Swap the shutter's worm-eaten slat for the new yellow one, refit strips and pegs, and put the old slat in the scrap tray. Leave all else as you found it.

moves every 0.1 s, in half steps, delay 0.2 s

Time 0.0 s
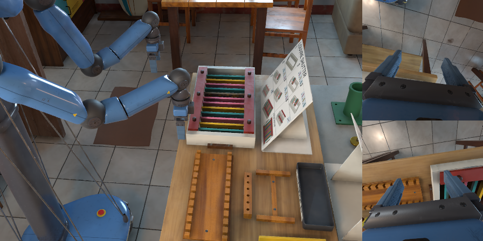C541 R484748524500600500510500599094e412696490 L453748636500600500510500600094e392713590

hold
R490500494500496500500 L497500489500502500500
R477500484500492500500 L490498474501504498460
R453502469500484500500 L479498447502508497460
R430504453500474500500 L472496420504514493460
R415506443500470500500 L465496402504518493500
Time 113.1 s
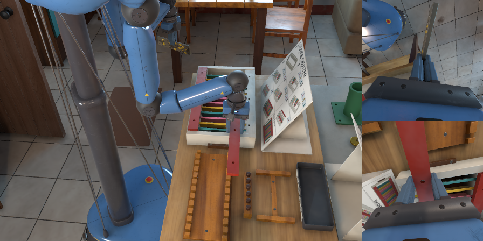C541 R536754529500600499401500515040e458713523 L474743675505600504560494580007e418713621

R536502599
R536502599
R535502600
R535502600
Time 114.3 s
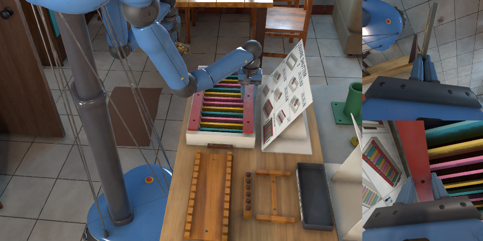C541 R555759581500600499401500515040e487707540 L474743675505600504560494580007e418713621

hold
hold
R498500499497500501500
R498500499493500501500
R499500502
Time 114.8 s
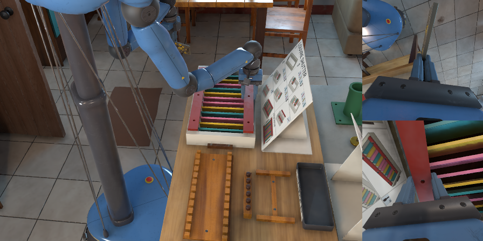C541 R555759581500600499401500514040e487707540 L474743675505600504560494580007e418713621

R500502504
R500504504502500501500
R501504503504500500500
R505504498
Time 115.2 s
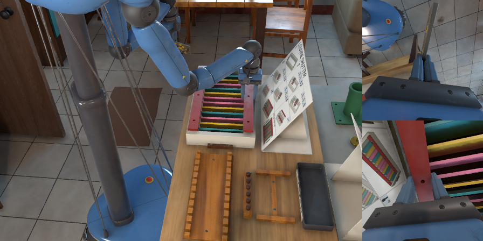C541 R555760582500600498401500514040e488707541 L474743675505600504560494580007e418713621

R506502497503500499500
hold
hold
R500500500
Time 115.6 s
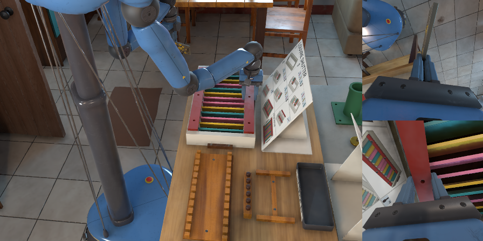C541 R556761582500600499401500514040e488707541 L474743675505600504560494580007e418713621

hold
R500500500500500500515
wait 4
R500500500
R500496500
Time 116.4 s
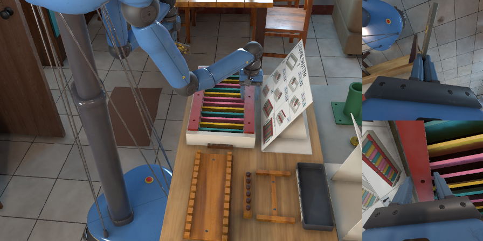C541 R556761582500600499401500514055e488707541 L474743675505600504560494580007e418713621

R500482500
R499470493
R494466462
R488470427
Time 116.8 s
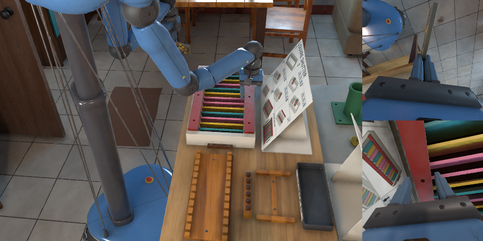C541 R556758582500600499401500514055e488707541 L474743675505600504560494580007e418713621

R488480408
R485490400500500500473
R485496397
R486498398500500500500
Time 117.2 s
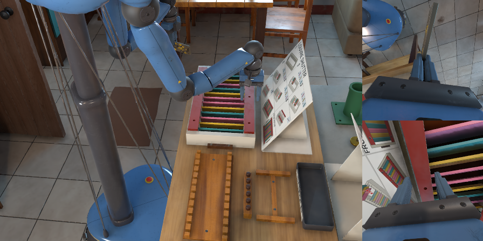C541 R554753566500600500401500514055e481710532 L474743675505600504560494580007e418713621

R486498398
R486498398
R486500398
R486500398
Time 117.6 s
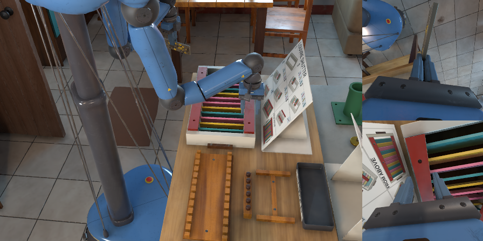C541 R550752543500600500401500514032e474712526 L474743675505600504560494580007e418713621

R485502397
R486506398
R486510398
R486512398
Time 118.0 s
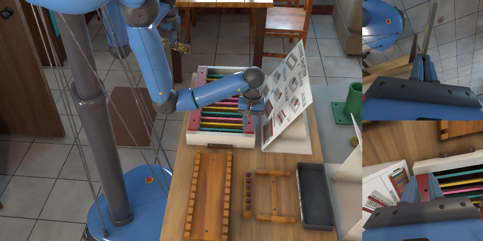C541 R547752521500600500401500514028e469713522 L474743675505600504560494580007e418713621

R488518399
R488524399
R489528402
R489530409
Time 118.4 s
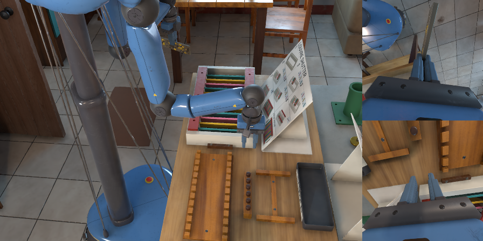C541 R544756498500600501401500514028e469713520 L474743675505600504560494580007e418713621

R492532433
R495534460
R497534480
R499530493
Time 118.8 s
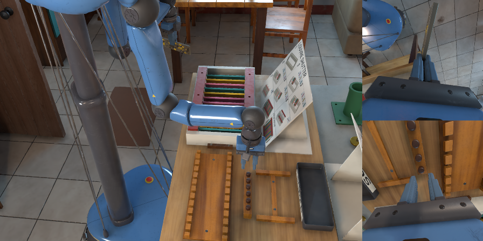C541 R541763482500600500401500514028e470712517 L474743675505600504560494580007e418713621

R501516498
hold
hold
R500500500
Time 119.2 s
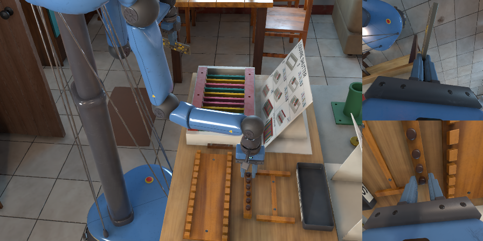C541 R541767480500600500401500514028e470712517 L474743675505600504560494580007e418713621

R500500500500500500472
hold
hold
hold
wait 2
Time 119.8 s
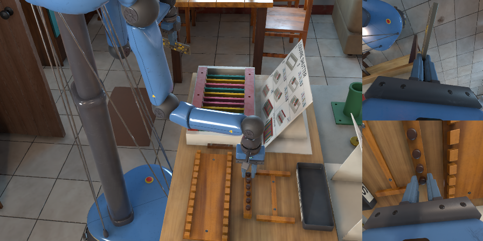C541 R541768480500600500401500514015e470712517 L474743675505600504560494580007e418713621

hold
R500496500
R500488500
R500478500
R500472500
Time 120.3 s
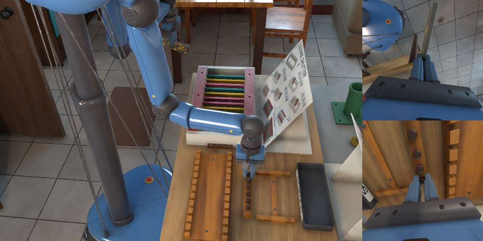C541 R541766480500600500401500514014e470712517 L474743675505600504560494580007e418713621

R498466499
R501462503
R503458523
R506456550
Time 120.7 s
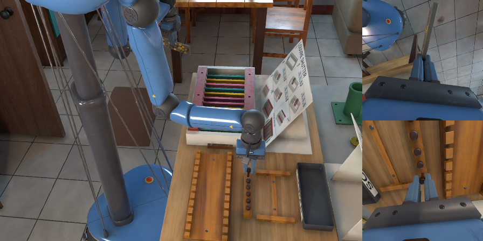C541 R541759480500600500401500514014e471712517 L474743675505600504560494580007e418713621

R510464577
R513472595502500501500
R513478604
R512482605
